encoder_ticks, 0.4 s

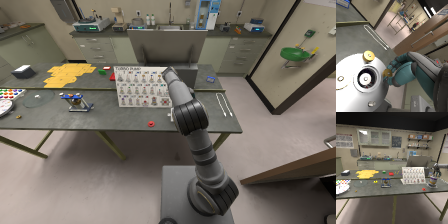R joints -38 36 -30 74 -21 83 107, 527 38 199, 1 -4 -100, -1 -100 4, 20, tips 12 22 104, 20 55 105, 5 55 105. Torso joints 569. Base. Head 0 50. Camera 17 160 687, 64 0 -77, 0 -100 0
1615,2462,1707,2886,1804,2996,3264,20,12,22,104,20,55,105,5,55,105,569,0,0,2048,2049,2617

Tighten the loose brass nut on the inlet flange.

1683,2600,1696,2669,1915,3208,3396,4,15,35,101,19,47,103,5,49,102,570,0,0,2048,2049,2617
